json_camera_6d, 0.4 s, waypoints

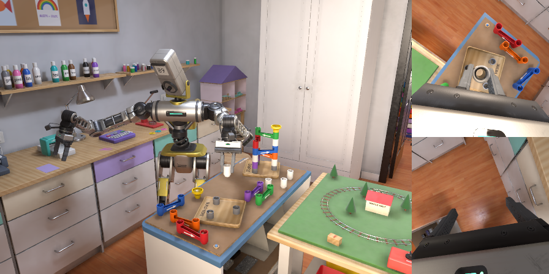R -751 96 1647, -26 97 5, -68 -22 70, 110. L 90 140 1354, -7 99 -14, -98 -4 20, 31. Base. Camera 780, -2 -95 -31
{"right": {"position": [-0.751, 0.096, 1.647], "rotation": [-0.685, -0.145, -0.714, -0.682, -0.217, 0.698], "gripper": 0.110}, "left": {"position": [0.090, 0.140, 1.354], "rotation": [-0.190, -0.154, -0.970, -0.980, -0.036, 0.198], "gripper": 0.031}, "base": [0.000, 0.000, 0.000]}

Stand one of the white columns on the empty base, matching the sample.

{"right": {"position": [-0.751, 0.096, 1.647], "rotation": [-0.684, -0.146, -0.714, -0.682, -0.217, 0.698], "gripper": 0.110}, "left": {"position": [0.090, 0.153, 1.379], "rotation": [-0.122, -0.156, -0.980, -0.992, -0.018, 0.126], "gripper": 0.021}, "base": [0.000, 0.000, 0.000]}
